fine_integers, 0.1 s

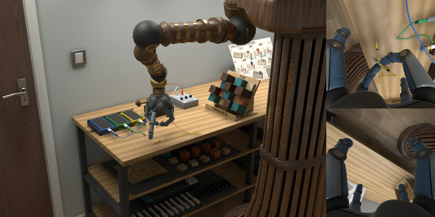R 412 -496 283, 0 0 -100, 0 100 0, 195, tips 0 -110 179, 109 0 179, 0 109 179, -109 0 179. L 320 522 88, 4 -2 -100, 69 73 1, 7, tips 0 13 162, 115 0 177, 0 -13 161, -121 0 175. Base. Camera -1331 1166 938, 85 -34 -39, -38 -93 -1
41196,-49580,28306,-2,-31391,13,19540,0,-10963,17891,10945,2,17896,1,10942,17898,-10945,2,17896,31955,52216,8759,11410,28759,-80,670,0,1325,16192,11509,-16,17669,3,-1305,16112,-12075,26,17548,0,0,0

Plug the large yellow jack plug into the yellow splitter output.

41107,-49584,28337,-4,-31390,17,19540,0,-10955,17894,10935,2,17900,1,10935,17900,-10935,2,17900,33464,49023,10065,9053,29352,-252,0,0,945,15933,11521,-16,17660,11,-711,15716,-12059,24,17558,6,1,1
